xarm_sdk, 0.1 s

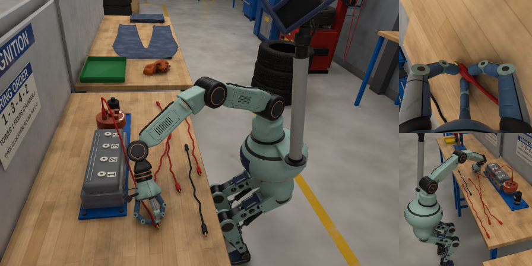R 497 459 7, -20 57 -80, 26 -75 -61, 19, tips 0 -21 132, 15 6 132, -15 6 132. Base. Camera 514 1176 834, -17 -82 -54, -98 16 6
arm.set_servo_cartesian([497.4, 459.4, 7.1, -142.8, 0.3, 19.0])
arm.set_gripper_position(116)
arm.move_thumb(0.0, -20.9, 132.0)
arm.move_index(14.5, 5.5, 131.9)
arm.move_middle(-15.3, 6.3, 131.6)
base.move(0.0, 0.0, 0.0)

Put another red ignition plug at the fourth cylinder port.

arm.set_servo_cartesian([496.6, 460.8, 17.2, -142.7, 0.3, 19.0])
arm.set_gripper_position(20)
arm.move_thumb(0.0, -18.6, 131.5)
arm.move_index(9.9, 5.3, 130.3)
arm.move_middle(-10.4, 5.4, 129.8)
base.move(-0.1, 0.2, 0.0)
